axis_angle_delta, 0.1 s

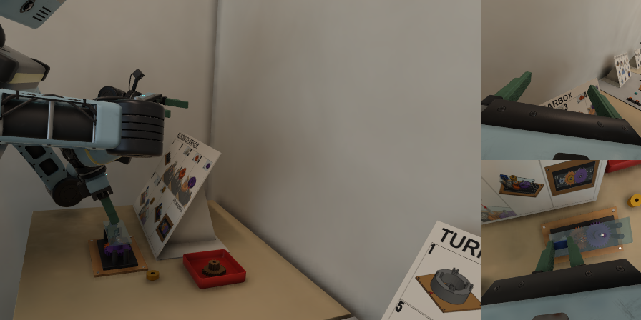R 348 92 82, 37 4 -93, 14 -99 1, 25. L 515 264 348, 84 -53 -6, -54 -82 -18, 110. Base. Camera 367 -894 428, 29 94 -19, 96 -28 7

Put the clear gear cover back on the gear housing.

right position: 0.0 0.0 -0.5; gripper: 1.9
left position: 0.0 0.0 0.0
base: 0.0 0.0 0.0
